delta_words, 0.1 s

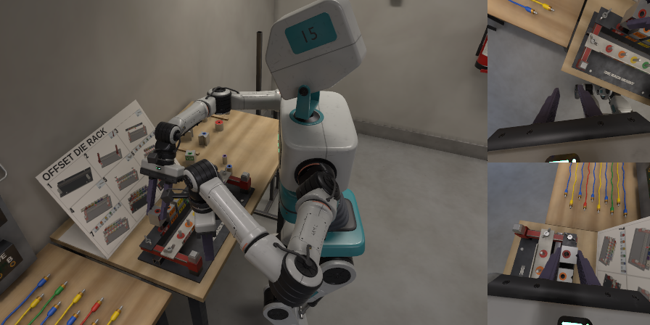R -285 867 812, -19 88 -45, -92 0 39, 38. L -104 812 634, 0 100 0, -13 0 99, 47. Base. Camera 1004, -1 63 77, 100 1 0

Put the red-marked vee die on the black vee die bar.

R down 6 tipaway 0 close 10 L right 0 B500500500
